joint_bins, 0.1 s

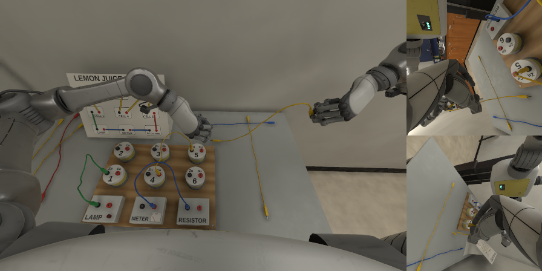R joints 85 97 -104 102 -25 76 9, 476 -337 270, 37 57 -73, -89 46 -9, 0, tips 18 40 122, 19 61 123, 7 49 68, -11 46 61. L joints 58 55 -58 119 -73 52 69, 448 3 224, 47 -60 -65, 87 46 19, 12, tips 16 -31 122, 18 -71 124, 6 -47 80, -11 -43 71. Torso joints 776. Base. Camera 128 1 615, 59 2 -81, 4 -100 0

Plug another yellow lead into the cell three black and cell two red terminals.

126 135 130 133 138 126 124 0 128 128 128 128 128 128 128 128 128 128 128 128 134 120 123 124 121 128 136 30 128 128 128 128 128 128 128 128 128 128 128 128 128 128 128 128
